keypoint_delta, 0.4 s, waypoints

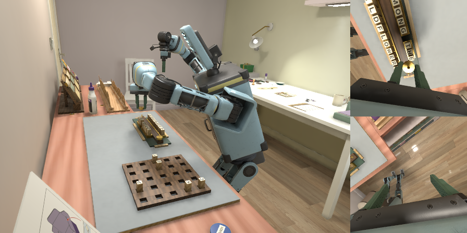R -67 252 1616, 0 100 0, -3 0 100, 110. L -168 401 1227, 1 100 0, -99 1 11, 30. Base. Camera 1509, 2 35 94, 100 -4 0

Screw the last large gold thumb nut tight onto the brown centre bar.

R500500500500499500500500500 L495538571527500496469501505 B500500500
